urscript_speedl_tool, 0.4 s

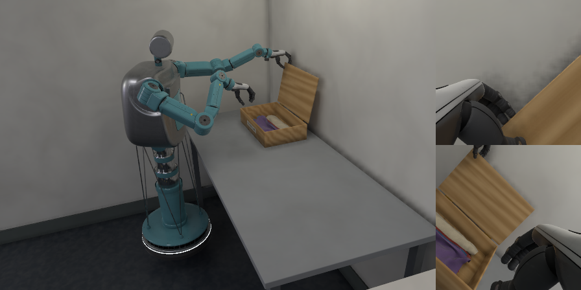R 103 671 1873, 26 96 7, 92 -27 27, 30, tips 15 24 125, 21 69 125, 4 69 126. L 399 600 2320, 49 86 13, -83 51 -22, 32, tips 15 -23 124, 21 -70 125, 4 -71 125. Base. Camera 963, -4 44 90, 100 8 0

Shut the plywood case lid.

speedl(in_tool([0.000, 0.000, 0.000, 0.00, 0.00, 0.00]), a=5) # right
rq_move(175) # right
set_thumb([0.000, 0.000, 0.000]) # right
set_index([0.000, 0.000, 0.000]) # right
set_middle([0.000, 0.000, 0.000]) # right
speedl(in_tool([-0.002, 0.021, 0.050, 0.00, 0.00, 0.00]), a=5) # left
rq_move(169) # left
set_thumb([0.000, 0.000, 0.000]) # left
set_index([0.000, 0.000, 0.000]) # left
set_middle([0.000, 0.000, 0.000]) # left
set_base([0.000, 0.000, 0.000])
